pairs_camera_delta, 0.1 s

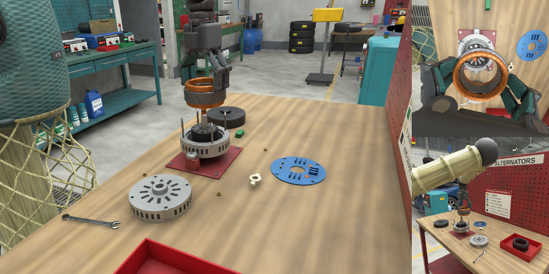R -3 -137 743, 4 91 41, 75 24 -61, 99. Camera 424, -4 -90 -42

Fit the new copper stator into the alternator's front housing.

position x=-5 y=-9 z=+20 rotation rx=+0.2 ry=-0.1 rz=+0.0 grip=-17
